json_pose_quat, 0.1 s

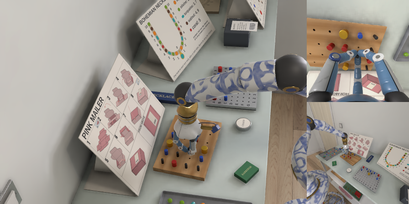R 559 -65 884, 1 -1 -100, 74 67 0, 4, tips 0 -10 146, 8 4 146, -9 5 146. Camera 641 924 2017, 1 -74 -67, -99 7 -10
{"arm": {"position": [0.559, -0.065, 0.884], "rotation": [0.006, 0.404, 0.915, -0.002], "gripper": 0.004, "thumb": [0.000, -0.010, 0.146], "index": [0.008, 0.004, 0.146], "middle": [-0.009, 0.005, 0.146]}}

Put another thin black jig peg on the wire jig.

{"arm": {"position": [0.544, -0.086, 0.907], "rotation": [0.006, 0.405, 0.914, -0.002], "gripper": 0.000, "thumb": [0.000, -0.003, 0.142], "index": [-0.002, -0.002, 0.141], "middle": [0.000, 0.000, 0.140]}}
